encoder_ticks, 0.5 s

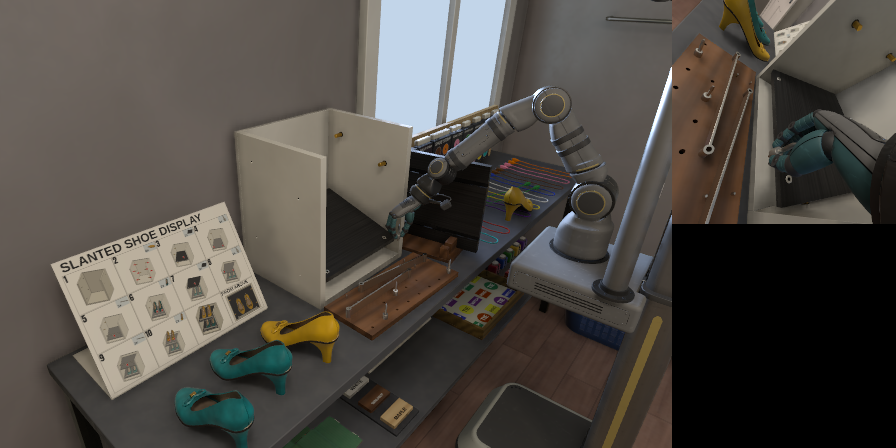R joints -7 28 19 109 39 12 -70, 484 242 129, 8 -3 -100, 60 80 3, 7, tips 13 30 104, 20 50 105, 5 48 105. Torso joints 573. Base. Camera -153 1293 773, 57 -69 -45, -76 -65 2
1974,2363,2269,3292,2496,2180,1248,7,13,30,104,20,50,105,5,48,105,573,0,0,2048

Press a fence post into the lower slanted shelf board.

1692,2341,1996,3318,2531,2004,1519,0,13,39,101,19,45,103,5,45,104,573,0,0,2048
